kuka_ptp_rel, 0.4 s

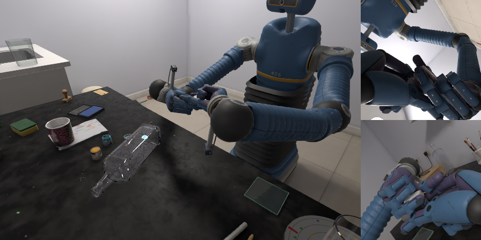R joints 76 17 -37 77 111 -47 28, 901 84 187, -39 92 -5, 91 39 15, 13, tips 16 25 145, 14 68 142, 7 38 68, -9 35 58. L joints 95 16 -44 44 140 -112 -164, 932 55 216, 0 -100 -7, 100 0 9, 18, tips 16 -14 144, 15 -59 142, 6 -36 80, -9 -32 70. Torso joints 135. Camera 1340 444 459, -59 -63 -50, -72 69 -1

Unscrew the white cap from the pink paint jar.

R: GRIP(0.1)
R: SET_thumb({thumb_x -1.5, thumb_y 0.2, thumb_z 0.0})
R: SET_index({index_x 1.0, index_y 0.1, index_z -0.1})
L: GRIP(1.6)
L: SET_thumb({thumb_x -0.1, thumb_y -2.5, thumb_z 0.1})
